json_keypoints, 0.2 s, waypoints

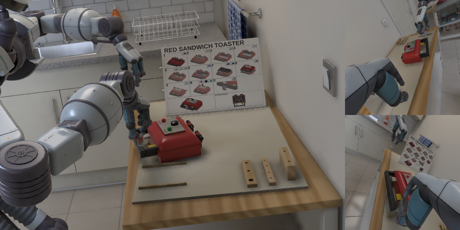R 529 -74 126, 3 2 -100, 39 92 3, 13, tips 25 34 134, 26 79 136, 9 56 78. L 471 381 178, 0 0 -100, -75 67 0, 9, tips 22 -37 153, 23 -79 155, 8 -54 93. Base. Camera 729 -1576 754, -5 93 -35, 99 2 -11
{"right": {"points": [525.7, -76.6, 245.9, 522.6, -88.8, 125.4, 535.4, -58.3, 126.5], "thumb": [24.7, 34.1, 133.8], "index": [25.9, 79.3, 136.1], "middle": [9.0, 55.8, 78.5]}, "left": {"points": [470.8, 381.0, 298.5, 459.7, 391.0, 178.5, 481.6, 371.4, 178.4], "thumb": [21.7, -36.7, 153.1], "index": [23.2, -79.0, 154.9], "middle": [8.1, -54.0, 93.2]}, "base": [0.0, 0.0, 0.000]}

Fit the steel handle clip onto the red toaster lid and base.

{"right": {"points": [509.3, -61.8, 244.1, 508.5, -67.2, 123.8, 513.1, -47.8, 124.6], "thumb": [24.8, 45.1, 129.5], "index": [27.9, 67.4, 130.7], "middle": [9.0, 55.8, 79.2]}, "left": {"points": [470.9, 381.0, 298.4, 459.7, 391.1, 178.4, 481.9, 371.3, 178.4], "thumb": [21.6, -36.5, 153.1], "index": [23.0, -79.4, 154.9], "middle": [8.5, -53.9, 92.6]}}
